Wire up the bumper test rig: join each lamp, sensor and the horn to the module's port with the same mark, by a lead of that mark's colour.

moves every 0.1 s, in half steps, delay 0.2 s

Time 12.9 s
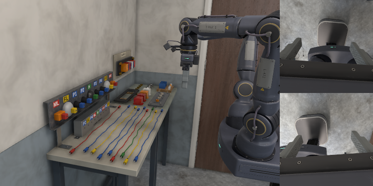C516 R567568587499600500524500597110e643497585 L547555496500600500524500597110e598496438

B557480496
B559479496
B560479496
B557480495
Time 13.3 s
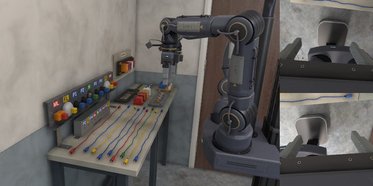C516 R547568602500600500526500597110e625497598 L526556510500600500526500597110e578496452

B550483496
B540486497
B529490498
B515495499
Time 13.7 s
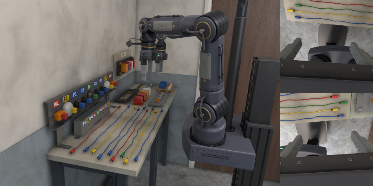C516 R529568615500600500527500596110e607497611 L507556525500600500527500596110e558496465

hold
hold
hold
hold
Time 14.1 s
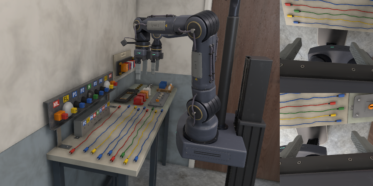C516 R527568617500600500527500596110e604497613 L504556526500600500527500596110e555496467

hold
hold
hold
R500506500501506502460 L498508495501494502460
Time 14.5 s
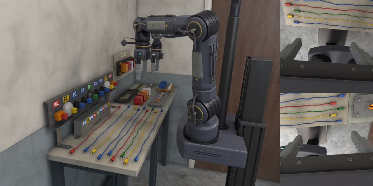C516 R526568617500600500527500596110e603497613 L504556527500600500527500596110e555496467

R495516502502512504460 L487518490502488504460
R490528507502522505460 L475534483501478506460
R484538509503530507500 L466548478501470508460
R483544510504536509500 L463556475502464510460
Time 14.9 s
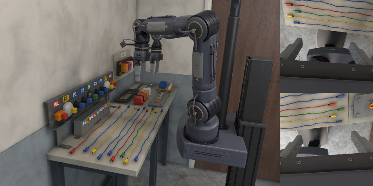C516 R525571618498600501535500594110e603497613 L501560525498600500519500598092e555496467

R483546510504538509460 L461556471500464511460
R483546510504538509460 L461556471500464511461
R481546511506536508460 L459556472498462510500
R481546511509536509460 L460556474498462510500
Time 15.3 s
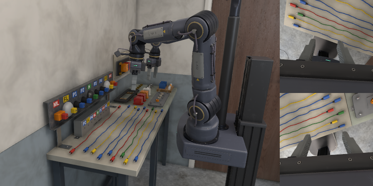C516 R521581621493600505558500581070e599497615 L492572520491600499493500600034e553496468

R481546511509536509460 L460556474498464510500
R483546510508538508464 L462556473499464512500
R483544510507538506500 L462556473496464511500
R482546508507536506500 L460556474496464511500
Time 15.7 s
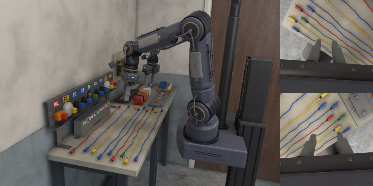C516 R517591623490599513578500563032e593498617 L483584514485599495466500594024e549496471

R481546511510536507500 L460556474495464509500
R481548511510538507500 L459556472495462509500
R481546511509538505500 L459554472493464510500
R483546510511538504500 L459556472493464510500
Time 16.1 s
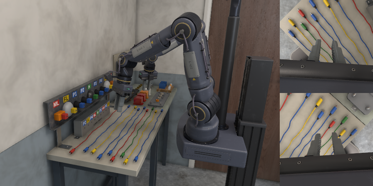C516 R512601625490597521591500540024e583500618 L475596509481597487443500582024e540498478

R483544510510538502500 L460556474492464508500
R483544510510536502500 L462556473492464508500
R482546513510536502500 L460556474492464508500
R481546511512538501500 L460556474492464508500
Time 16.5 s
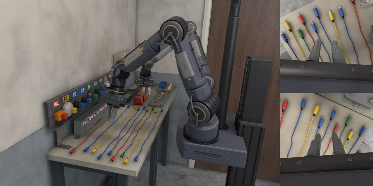C516 R508611628496595530599500515024e570504618 L466608504481595476423501564024e530502488

R483546510511538500500 L460556474492462506500
R483544510511536500500 L462554473491464504500
R483544510509534500500e438538495 L464552474491466504500
R486534508507526501500 L471540480493474503500
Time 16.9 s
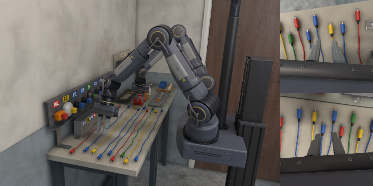C516 R504621630505593537599500488024e555510616 L457620498485593466409501542024e519510498

R494520505504518500500 L483526486497484503500
R498508501 L493510494499492503500
L499502498
R503500501500500500500
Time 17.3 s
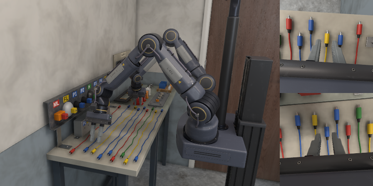C516 R502626631510591539597500474024e548515615 L453626495488591461404500529024e513516503

hold
R502498499
hold
R502496499 L504498498
R502496499 L504496498
hold
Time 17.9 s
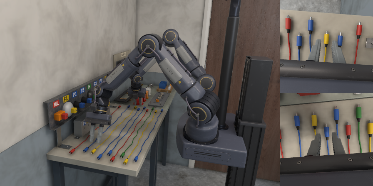C516 R502626631511591539596500474024e548515615 L453626495488591461404500529024e513516503

hold
hold
R504506505 L499508494
R507518510 L497520488
R508536512500502500500 L496536486
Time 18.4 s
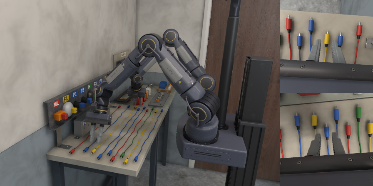C516 R502626631510591539597500474024e548515615 L453626495488591461404500529024e513517503

R505546511 L495544489500502500500
R503540507 L497540493
R503526503 L500526496
R502514499 L504514498
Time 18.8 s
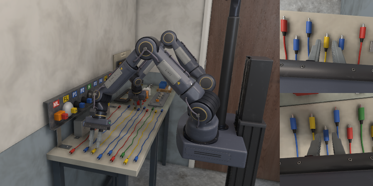C516 R503634634511591539596500473024e544519616 L452634493488591461404500529024e508521504

hold
R502502499
hold
R502498499500500500476 L502500499500500500476
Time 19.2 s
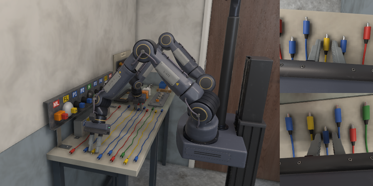C516 R503637634511591539596500473024e543520616 L452637493488591461404500529024e508522505

hold
hold
hold
hold
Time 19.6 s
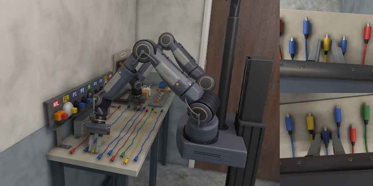C516 R503637634511591539596500473013e543520616 L452637493488591461404500529021e507522505

hold
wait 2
R502488499
R501474497500496500500
R498460495500486500500
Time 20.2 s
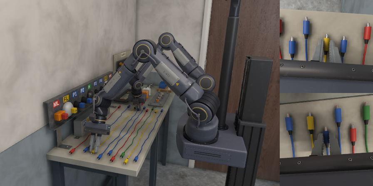C516 R503636634511591539596500473012e543519616 L452637493488591461404500529012e507522505

R491454491500474500500
R486456489500466500500
R486464489500462500500
R485470487500462500500
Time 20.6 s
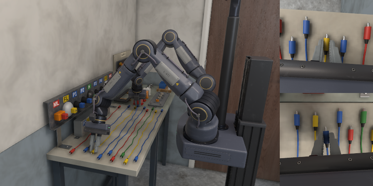C516 R501627633504591540599500489012e549514615 L452637493488591461404500529012e507522505

R485470485500462500500
R483472481500462500500e521488508
R481474478500460500500
R480478474500460500500
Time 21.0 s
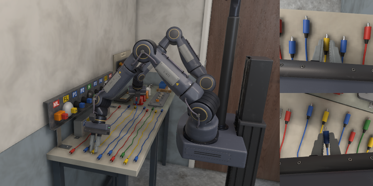C516 R497621629493591540599500517012e554511616 L452637493488591461404500529012e507522505

R478478470500460500500
R476482467500462500500
R474482466501462502500
R472486462501462502500
